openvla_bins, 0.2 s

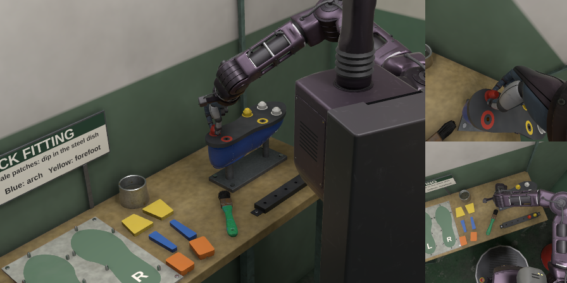R 4 -33 1633, 5 86 50, -41 -44 80, 9, tips 12 24 104, 13 54 105, 6 37 52, -9 36 47, -18 35 43. Base. Camera 959, -5 -86 -50

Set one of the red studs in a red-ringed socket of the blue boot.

129 128 128 132 194 166 0 128 128 128 128 128 128 128 128 128 128 128 128 128 128 128 128 128 128
